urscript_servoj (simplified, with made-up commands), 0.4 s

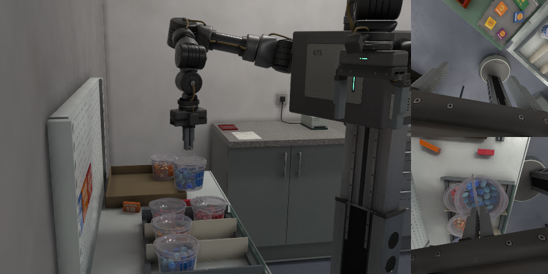R joints 107 42 -116 118 -72 5 82, 464 -292 268, 0 0 -100, -99 14 0, 4. L joints -39 140 44 100 -76 35 139, 505 382 471, 0 0 -100, 0 -100 0, 110. Torso joints 924. Base. Camera 1192 850 610, -56 -80 -22, -82 57 1
right: servoj([1.8690, 0.7271, -2.0217, 2.0594, -1.2531, 0.0796, 1.4328])
right: rq_move(246)
left: servoj([-0.6818, 2.4508, 0.7763, 1.7399, -1.3216, 0.6089, 2.4274])
left: rq_move(0)
set_torso([0.924])
set_base([0.000, 0.000, 0.0000])

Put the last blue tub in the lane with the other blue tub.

right: servoj([1.8181, 0.4565, -1.9578, 1.9287, -1.2379, 0.1073, 1.6675])
right: rq_move(255)
left: servoj([-0.6819, 2.4483, 0.7769, 1.7435, -1.3207, 0.6074, 2.4293])
set_base([0.000, 0.000, -0.0001])
